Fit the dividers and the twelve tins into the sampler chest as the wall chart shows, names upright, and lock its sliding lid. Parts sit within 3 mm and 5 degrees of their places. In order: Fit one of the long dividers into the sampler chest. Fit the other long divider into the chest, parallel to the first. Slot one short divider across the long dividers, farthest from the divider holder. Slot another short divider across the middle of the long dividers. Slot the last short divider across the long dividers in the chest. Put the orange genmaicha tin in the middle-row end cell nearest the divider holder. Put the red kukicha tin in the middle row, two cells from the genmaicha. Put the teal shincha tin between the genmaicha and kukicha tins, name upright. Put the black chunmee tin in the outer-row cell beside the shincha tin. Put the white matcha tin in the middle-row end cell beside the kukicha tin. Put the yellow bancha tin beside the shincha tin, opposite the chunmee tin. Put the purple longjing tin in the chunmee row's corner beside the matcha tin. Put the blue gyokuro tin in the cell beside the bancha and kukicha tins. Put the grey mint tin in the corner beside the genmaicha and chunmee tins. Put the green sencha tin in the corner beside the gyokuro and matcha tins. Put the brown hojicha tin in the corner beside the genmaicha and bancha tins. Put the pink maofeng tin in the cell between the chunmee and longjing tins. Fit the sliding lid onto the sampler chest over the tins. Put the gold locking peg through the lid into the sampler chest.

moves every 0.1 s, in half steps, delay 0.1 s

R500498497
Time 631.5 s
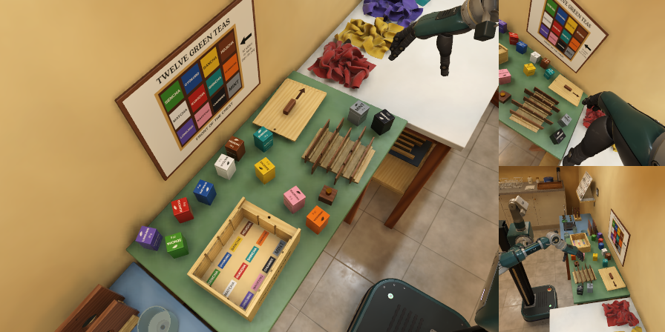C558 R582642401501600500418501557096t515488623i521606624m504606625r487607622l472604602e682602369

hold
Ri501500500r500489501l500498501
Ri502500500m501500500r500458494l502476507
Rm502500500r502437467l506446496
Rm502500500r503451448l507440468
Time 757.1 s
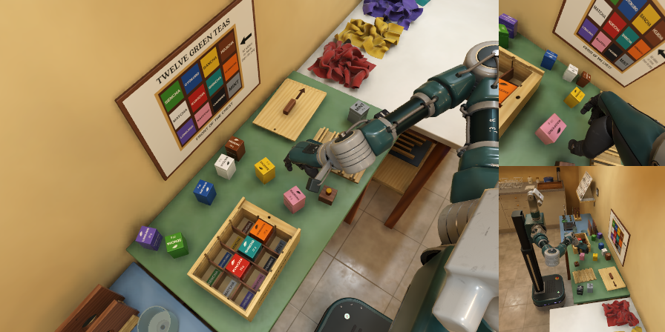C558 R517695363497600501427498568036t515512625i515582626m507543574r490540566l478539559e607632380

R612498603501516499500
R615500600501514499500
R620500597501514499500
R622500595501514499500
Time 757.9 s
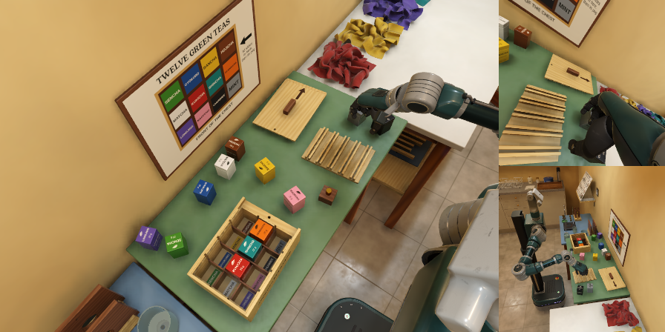C558 R564695403498600501442498582036t515512625i515582626m507543574r490540566l478539559e651657345

R590506559501510499500e515510468
R562516542501508499500
R534526522
R513526509
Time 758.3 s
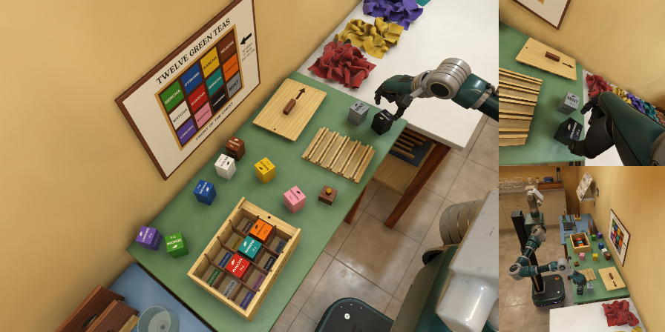C558 R581697415499600502448498585036t515512625i515582626m507543574r490540566l478539559e654660337

R503518503
R499508499
hold
hold
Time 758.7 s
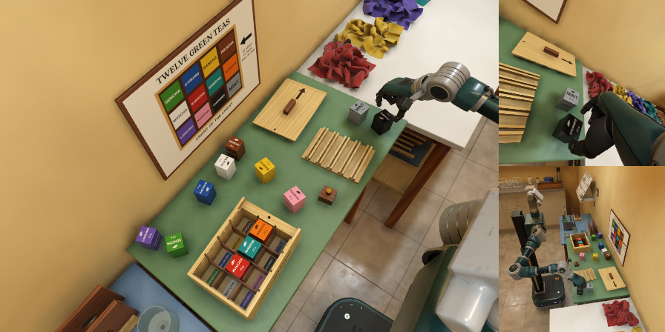C558 R582701416499600502448498585036t515512625i515582626m507543574r490540566l478539559e655660337

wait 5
R497500500
hold
hold
hold
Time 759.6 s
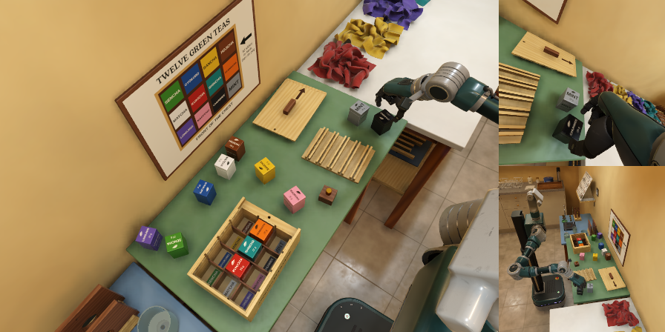C558 R582701416499600502448498585036t515512625i515582626m507543574r490540566l478539559e655660337

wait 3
R497504497
R496512499500498500500
R497526500
R500534500t500502500i500499500e499508499
R500532500t500505500i500496500
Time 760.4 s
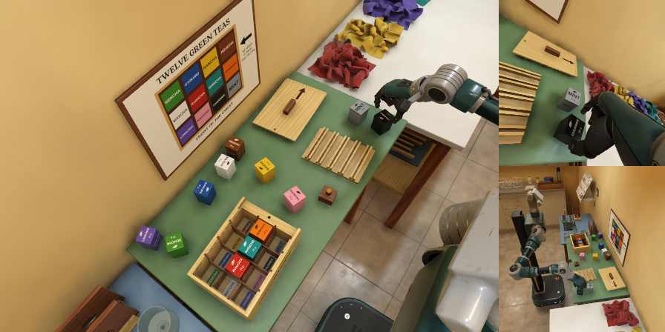C558 R582703416499600502447498585036t515512625i515582626m507543574r490540566l478539559e655660337

R499520499
Rt500504500i500495500
Rt500504500i500494500
Ri500493500
